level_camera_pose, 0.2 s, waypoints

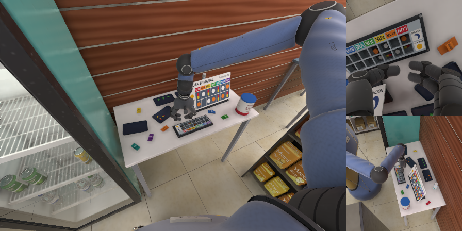R 56 653 573, 0 100 4, -100 0 -1, 17, tips 0 -21 158, 15 19 160, -15 19 160. Base. Camera 687, 0 74 67, 100 0 0
R514663393500600504400500499017t500500500i500500500m500500500 B500500500

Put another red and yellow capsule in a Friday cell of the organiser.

R504663397501600508402500520018m500499500
